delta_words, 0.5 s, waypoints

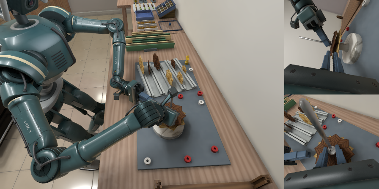R 91 506 379, 44 69 58, 80 0 -60, 23. L 23 528 444, 78 0 -62, -1 100 0, 9. Base. Camera 635, -3 73 68, 100 4 0

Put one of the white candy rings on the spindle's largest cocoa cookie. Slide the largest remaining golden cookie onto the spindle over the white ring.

R down 4 tipaway 0 open 11 L left 1 up 2 away 5 ccw 1 tipleft 1 open 15 B499499500
